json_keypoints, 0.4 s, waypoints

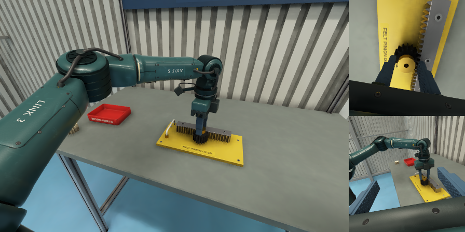R 367 -228 295, 28 96 -7, 96 -27 10, 110. L 554 80 73, 0 0 -100, 99 -13 0, 40. Base. Camera 114 29 383, 81 28 -52, 32 -95 0
{"right": {"points": [333.2, -343.0, 303.2, 304.8, -210.3, 288.1, 429.2, -245.9, 301.5]}, "left": {"points": [554.0, 80.1, 192.8, 583.8, 75.6, 72.7, 523.9, 83.7, 72.8]}, "base": [0.0, 0.0, 0.000]}

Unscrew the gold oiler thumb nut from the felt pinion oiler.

{"right": {"points": [333.3, -343.0, 303.2, 304.9, -210.3, 288.1, 429.2, -245.9, 301.6]}, "left": {"points": [553.1, 79.7, 192.6, 569.5, 54.0, 72.7, 537.7, 105.4, 72.6]}, "base": [0.0, 0.1, 0.000]}
